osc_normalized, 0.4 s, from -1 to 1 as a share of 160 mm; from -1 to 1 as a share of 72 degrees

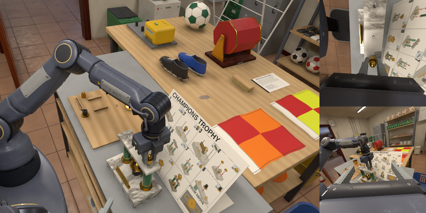R 284 -345 357, 75 66 -7, 65 -75 -12, 110. L 451 -123 199, 0 0 -100, 100 3 0, 23. Base. Camera 155 -562 876, 44 62 -65, 86 -50 10

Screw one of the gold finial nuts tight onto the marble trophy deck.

[0.000, 0.000, 0.000, 0.000, 0.000, 0.000, -1.00, -0.003, 0.000, -0.053, 0.000, 0.000, 0.000, 1.00, 0.000, 0.000, 0.000]
